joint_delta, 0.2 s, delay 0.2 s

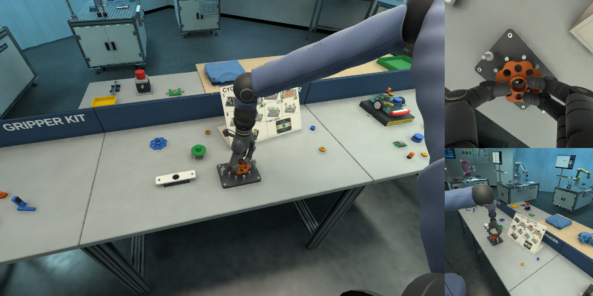R joints 106 38 -128 111 -59 2 -152, 704 -233 66, 1 0 -100, 67 -74 0, 23, tips 0 -25 159, 15 22 160, -15 17 160. Torso joints 788. Base. Head -13 44. Camera 138 -25 747, 70 -16 -70, -23 -97 0

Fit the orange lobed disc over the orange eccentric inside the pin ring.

R500499501500500500501485t500507497i500493496m500497498 B500500500
